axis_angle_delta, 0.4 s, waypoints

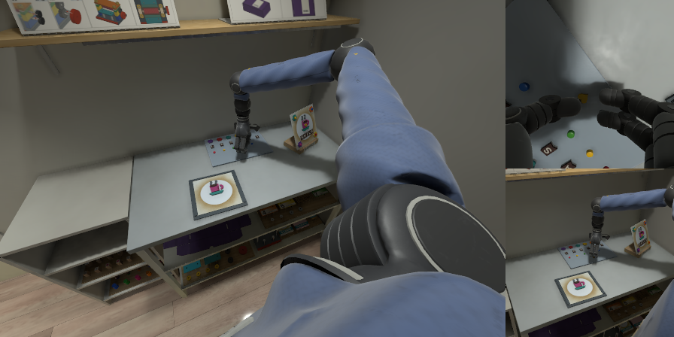R 778 -580 848, -2 1 -100, -49 87 2, 20, tips 0 -22 159, 15 20 160, -15 21 160. Camera 118 -63 1494, 54 -48 -69, -66 -75 0

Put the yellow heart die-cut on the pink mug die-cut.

position: 0.4 -1.0 -1.8; rotation: -0.10 -0.11 -0.99 2.8; gripper: 2.0; thumb: 0.0 -0.1 0.1; index: 0.0 0.0 0.0; middle: 0.0 0.0 0.0
